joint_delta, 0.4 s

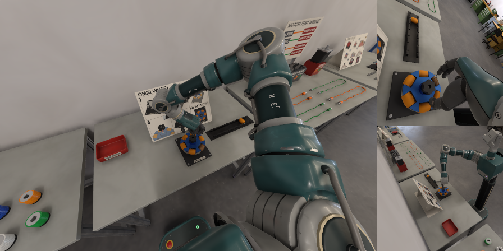R joints 110 33 -132 102 -78 95 -1, 463 -213 158, 0 -1 -100, -49 -87 1, 57, tips 15 11 124, 24 83 126, 7 83 125, -10 40 66, -21 39 59. Torso joints 730. Base. Head -26 49. Camera 124 -37 647, 59 -28 -76, -43 -90 0

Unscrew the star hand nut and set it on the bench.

R485502494501487488505501t500500500i500500500m500500500r500500501l500500500
